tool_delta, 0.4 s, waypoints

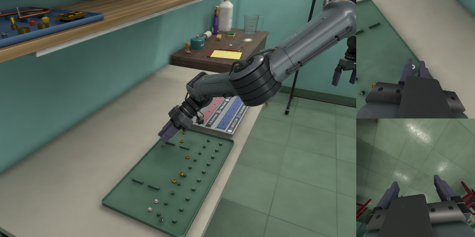R 840 551 1253, 0 100 0, 97 0 23, 94. L -59 577 818, -68 70 -21, -30 0 95, 20. Base. Camera 627, 0 52 85, 100 1 0

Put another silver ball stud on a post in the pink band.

R500500500 L502496506501501499503 B500500500
